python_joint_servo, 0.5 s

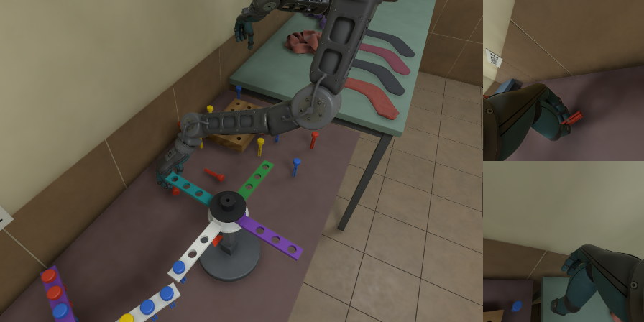R joints -30 12 -28 135 -41 -97 78, 282 -210 248, 0 0 -100, 57 -82 0, 60, tips 15 9 124, 21 84 125, 4 84 125, -12 85 122. L joints 5 20 -26 72 -20 -53 59, 481 324 28, -8 18 -98, -91 -42 0, 7, tips 15 -35 124, 24 -56 126, 7 -57 125, -10 -42 57. Torso joints 572. Base. Camera 240 915 797, 3 -67 -74, -100 -6 2
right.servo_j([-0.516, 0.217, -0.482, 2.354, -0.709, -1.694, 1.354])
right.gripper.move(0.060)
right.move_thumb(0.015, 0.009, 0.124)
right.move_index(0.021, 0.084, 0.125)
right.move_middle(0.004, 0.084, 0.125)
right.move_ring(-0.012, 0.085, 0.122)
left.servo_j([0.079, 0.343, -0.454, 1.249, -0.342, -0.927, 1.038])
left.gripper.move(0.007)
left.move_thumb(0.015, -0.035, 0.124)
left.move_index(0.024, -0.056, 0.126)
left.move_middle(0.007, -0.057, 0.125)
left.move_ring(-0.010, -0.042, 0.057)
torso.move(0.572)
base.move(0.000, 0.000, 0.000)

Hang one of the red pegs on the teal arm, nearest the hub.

right.servo_j([-0.517, 0.217, -0.481, 2.355, -0.708, -1.694, 1.353])
right.move_middle(0.004, 0.085, 0.125)
right.move_ring(-0.013, 0.085, 0.122)
left.servo_j([0.141, 0.192, -0.456, 1.166, -0.471, -1.192, 1.337])
left.gripper.move(0.000)
left.move_thumb(0.016, -0.043, 0.122)
left.move_index(0.023, -0.051, 0.124)
left.move_middle(0.006, -0.053, 0.123)
